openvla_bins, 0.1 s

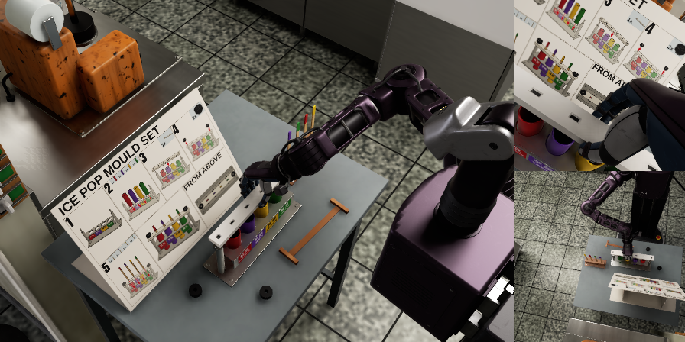R -7 61 1276, -14 73 67, -81 -47 35, 29, tips 13 17 105, 17 58 106, 4 58 105, -11 57 102, -23 57 92. Base. Camera 1220, 1 -60 -80

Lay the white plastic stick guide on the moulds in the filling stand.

128 130 130 128 128 128 43 128 128 128 128 128 128 128 128 128 128 128 128 128 128 128 128 128 128
